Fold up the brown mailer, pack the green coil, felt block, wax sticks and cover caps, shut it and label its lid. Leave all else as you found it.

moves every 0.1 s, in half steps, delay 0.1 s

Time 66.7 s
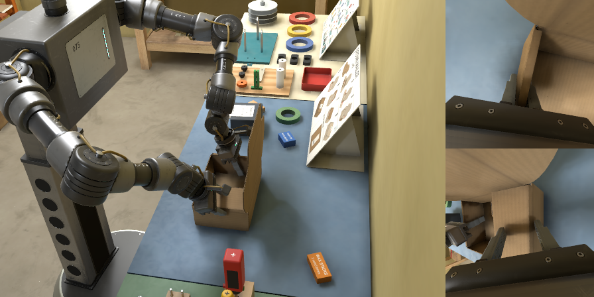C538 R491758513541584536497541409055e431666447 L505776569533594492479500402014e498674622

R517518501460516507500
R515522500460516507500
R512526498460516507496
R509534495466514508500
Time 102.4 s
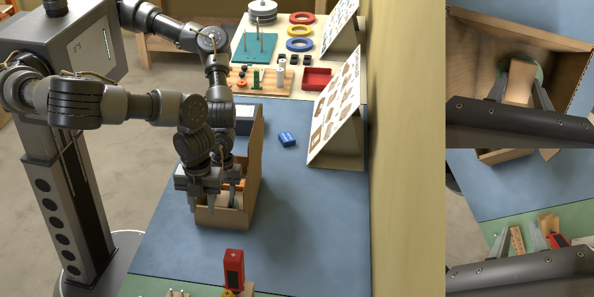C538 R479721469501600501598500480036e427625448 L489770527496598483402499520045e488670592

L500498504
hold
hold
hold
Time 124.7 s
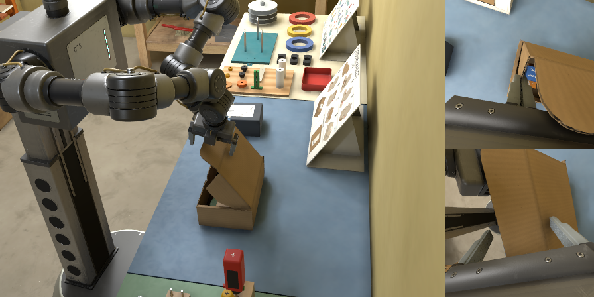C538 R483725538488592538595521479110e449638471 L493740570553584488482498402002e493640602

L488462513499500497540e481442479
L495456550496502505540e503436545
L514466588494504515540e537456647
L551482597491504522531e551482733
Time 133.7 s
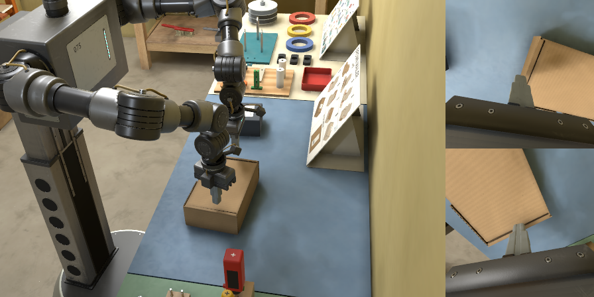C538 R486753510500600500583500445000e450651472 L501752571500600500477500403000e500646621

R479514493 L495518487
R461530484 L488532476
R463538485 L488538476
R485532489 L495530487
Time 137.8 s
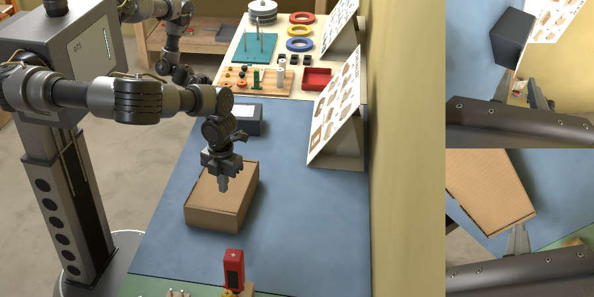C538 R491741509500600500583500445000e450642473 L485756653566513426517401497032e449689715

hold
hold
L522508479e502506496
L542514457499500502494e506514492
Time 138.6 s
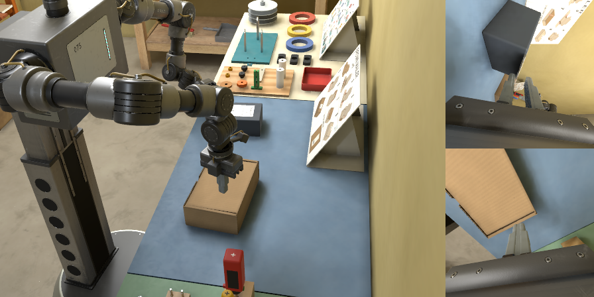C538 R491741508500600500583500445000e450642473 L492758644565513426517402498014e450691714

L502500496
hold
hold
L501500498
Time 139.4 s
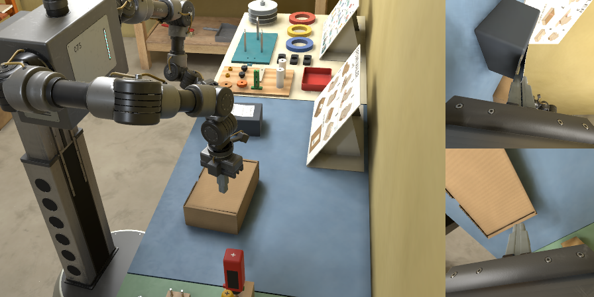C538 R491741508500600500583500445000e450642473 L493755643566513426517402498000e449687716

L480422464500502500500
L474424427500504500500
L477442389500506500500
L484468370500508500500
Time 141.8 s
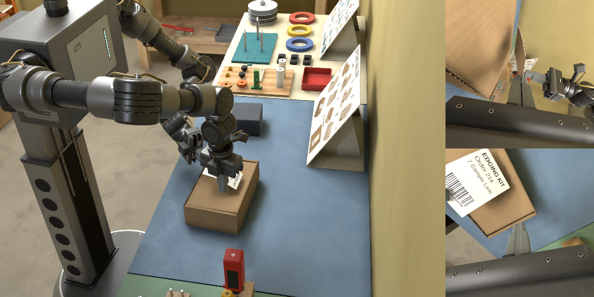C538 R491741508500600500583500445000e450642473 L481744540553513416517402495000e469723654

L501498503
hold
hold
hold
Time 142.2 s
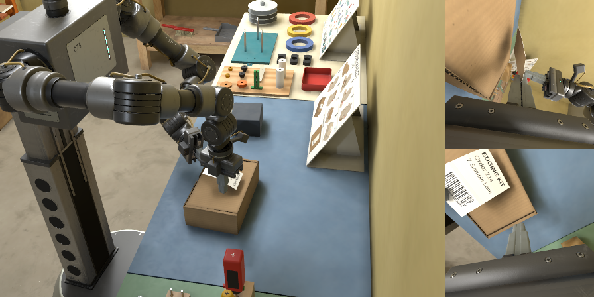C538 R491741508500600500583500445000e450642473 L481744541553513416517402495000e469723654

R507510529 L498524499500500504500
R516518561 L496546500503500508500
R521524585 L494554504505500513500
R523522585 L493544506506500518500
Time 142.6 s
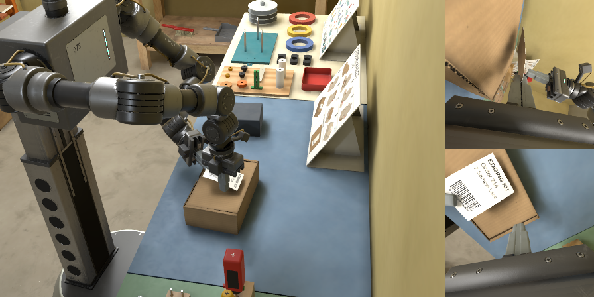C538 R493743515500600500583500445000e454645481 L481749540553516416520402494000e468724654

R521528580 L494534504505500519500
R519534575 L494526500505500519500e512490498
R516550561 L498514499504500512500e512490498
R513562547
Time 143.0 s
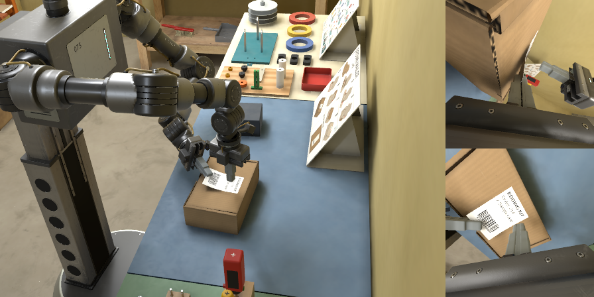C538 R497748529499600500583501445000e458649492 L480755541551524417530405491000e468724654

R506558526
R502540510
R500520500
L498500499500500500513
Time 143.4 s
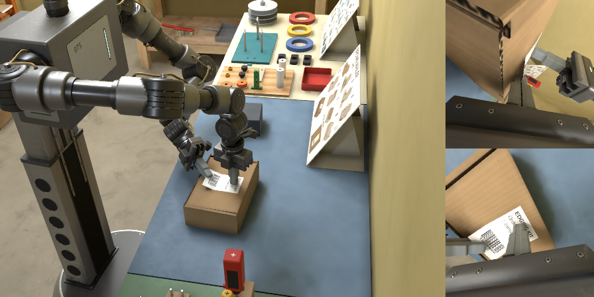C538 R499758535499600500583501445000e459658500 L480756541550526417533406490000e469723654

L498498499
L497494501
L488492513
R498504499 L476490531
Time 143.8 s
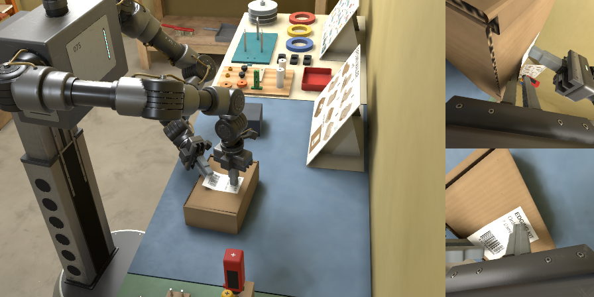C538 R499758535500600500583500445000e459658500 L480755541550525417532406491013e469723655

R488494502 L462484556
R474484506 L461478573500500500540
R458486513 L472474584500500500540
R449498514 L489468590500500500533e494468584
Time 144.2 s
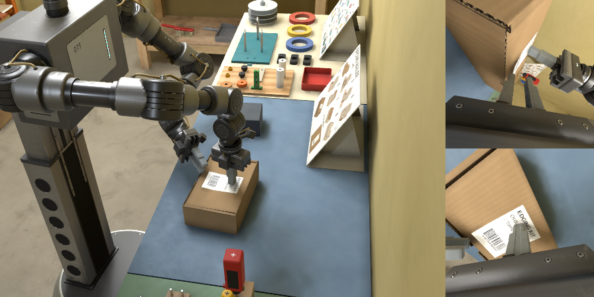C538 R496757536500600500583500445000e459657498 L475752550550526417533406490027e466723663

R461516510 L500468595e500454589
R483522504 L506470596e497448592
L507470594e490444591
R500506500 L507470594e488436592
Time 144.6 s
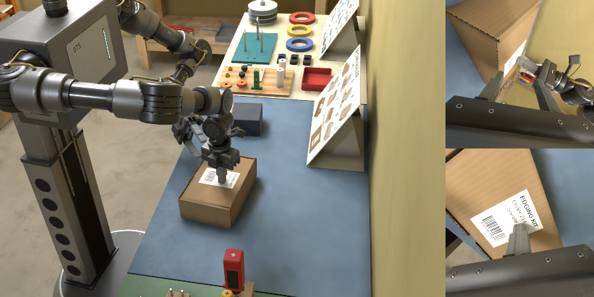C538 R489758538500600500583500445000e459657496 L473746568550526417533406490060e465716680

R488494504 L506470596e484430591
R473484508 L505472588
R458486513 L502480557
R451500514 L501490524
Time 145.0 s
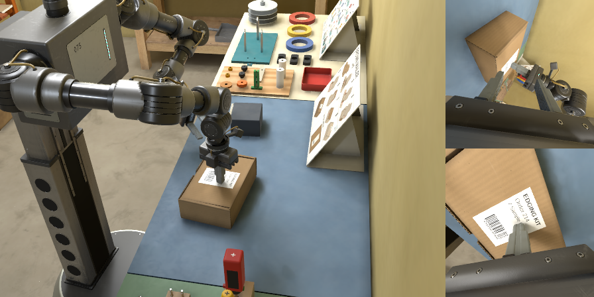C538 R487757538500600500583500445000e458657495 L474740586550527417533406490060e462703697

R463516511
R483522504
R498516499
R500504500 L500500500
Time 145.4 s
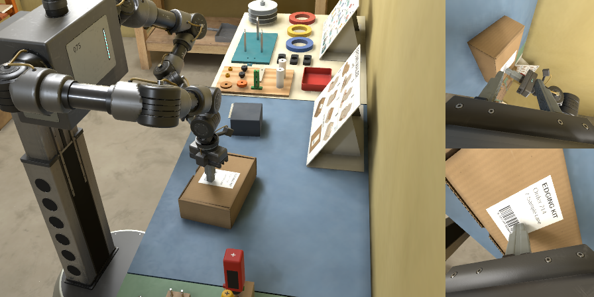C538 R480759541500600500583500445000e458658494 L475739589550526417533406490060e462700700

R500488500
R499462497500500500540
R495428485500500500540e496438479
R488408471500500500540
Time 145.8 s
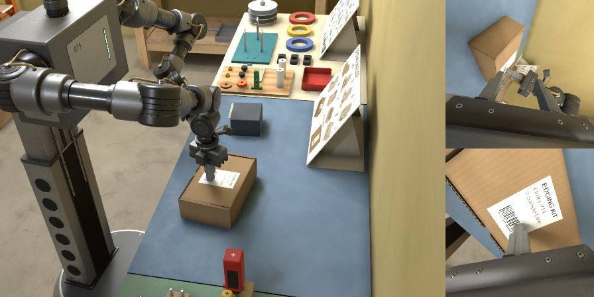C538 R480754540500600500583500445003e458653492 L475739589550526417533406490060e462700700

R479408452500500500540
R469424433500500500535
R463442416
R461456406
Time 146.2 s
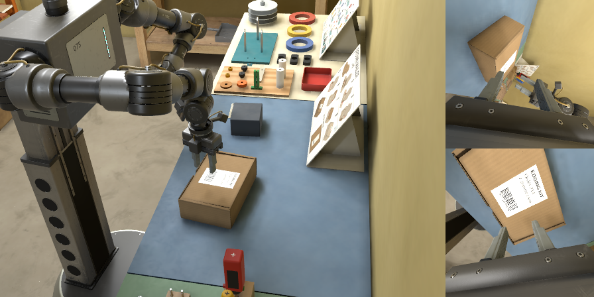C538 R476738530501600500583499445059e453640479 L474739589550526417533406490060e461699700

R456466402
R456470402
R455472399
R460474408
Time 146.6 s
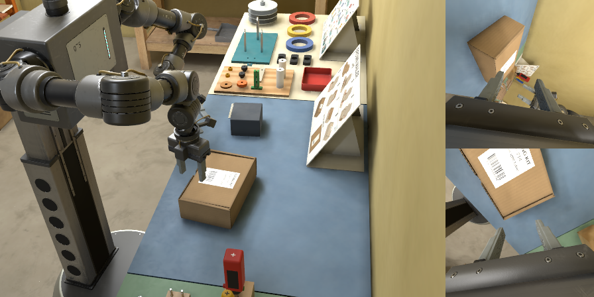C538 R467731512501600500583499445060e442635460 L475739589550526417533406490060e461699700

R472482437
hold
R499498497499500502500
hold
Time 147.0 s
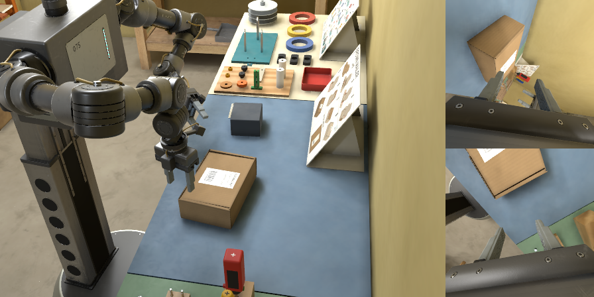C538 R463728501501600500583500445060e436634453 L474739589550526417533406490060e461699700

hold
hold
Re499494502
R497500497 L499500497
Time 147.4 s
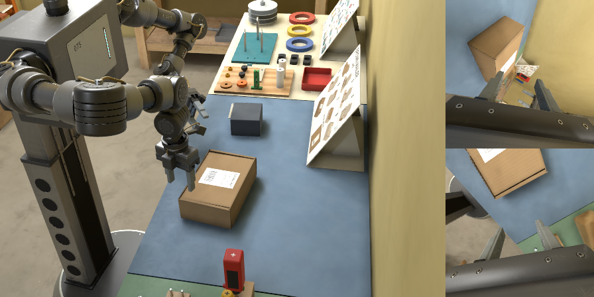C538 R463728502500600500583500445060e436633454 L475739589550526417533406490060e461700700

R499500497
hold
hold
L498500499
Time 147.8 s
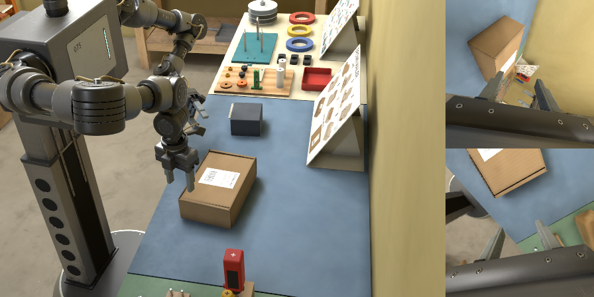C538 R463728501500600500583500445060e435633454 L475739589550526417533406490060e462700700

hold
hold
hold
hold
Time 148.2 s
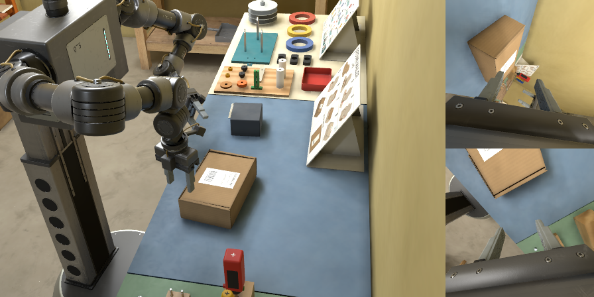C538 R463728501500600500583500445060e435633454 L474739589550526417533406490060e461700700

hold
hold
hold
hold
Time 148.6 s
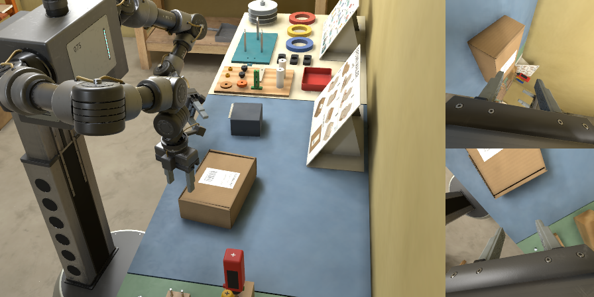C538 R463728501500600500583500445060e435633454 L474739589550526417533406490060e461700700

hold
hold
hold
hold
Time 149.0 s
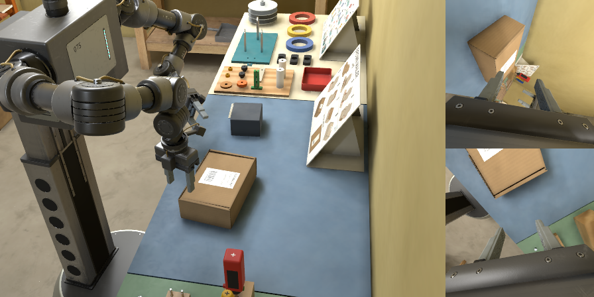C538 R463728501500600500583500445060e435633454 L474739589550526417533406490060e461700700

done
